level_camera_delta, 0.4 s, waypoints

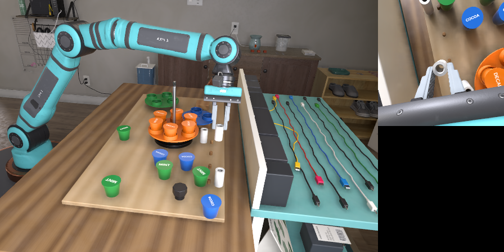R 111 378 758, -3 94 -34, -99 0 10, 24. Camera 492, 2 45 89, 100 -4 0

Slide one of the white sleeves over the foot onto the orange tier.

R410353560500500500495
